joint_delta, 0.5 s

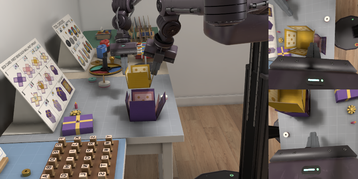R joints 91 54 -101 110 -58 7 65, 462 -123 132, 6 40 -92, 99 -14 0, 0. L joints 95 49 -98 133 -59 -8 62, 372 41 178, 17 -41 -90, -91 27 -30, 0. Torso joints 744. Base. Camera 619 1167 568, -14 -92 -37, -98 17 -6

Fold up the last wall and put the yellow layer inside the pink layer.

B501500538
